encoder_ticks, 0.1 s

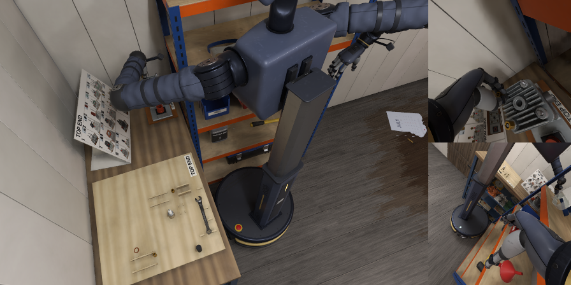R joints 72 143 -118 115 123 -70 -132, 17 -466 242, 0 0 -100, 13 99 0, 96, tips 15 -12 123, 21 106 124, 4 106 125, -13 107 122, -28 104 102. L joints 62 47 -81 82 50 -42 31, 641 268 186, 4 5 -100, -97 26 -2, 4, tips 17 -37 124, 24 -53 125, 6 -59 124, -10 -40 64, -21 -39 58. Torso joints 932. Base. Camera -430 560 1135, 47 -30 -83, -59 -81 -4
2868,3674,706,3361,3453,1254,548,96,15,-12,123,21,106,124,4,106,125,-13,107,122,-28,104,102,2748,2587,1130,2978,2615,1569,2404,4,17,-37,124,24,-53,125,6,-59,124,-10,-40,64,-21,-39,58,932,0,0,2048

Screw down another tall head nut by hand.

2868,3673,707,3362,3452,1256,550,96,15,-12,123,21,106,124,4,106,125,-13,107,122,-28,104,102,2778,2588,1104,2910,2870,1638,2045,0,17,-53,118,22,-47,123,6,-53,121,-10,-40,61,-20,-40,55,932,0,0,2048
